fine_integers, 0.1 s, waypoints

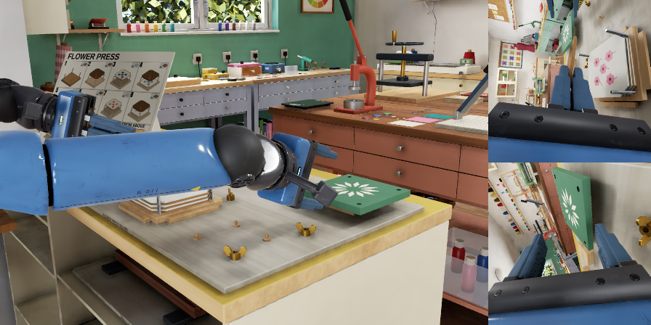R 639 -243 936, 91 20 -36, -37 1 -93, 70. L 449 38 992, 67 -69 -27, -24 15 -96, 7. Base. Camera 78 -758 1163, 60 76 -25, 78 -63 -2
63937,-24322,93596,-15306,13392,-8253,7042,44942,3753,99249,-9057,20273,-15742,708,0,0,0

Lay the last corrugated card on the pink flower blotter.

63887,-24297,93522,-15407,13441,-8303,7042,45074,2404,98372,-9437,19745,-16551,9,30,11,-6
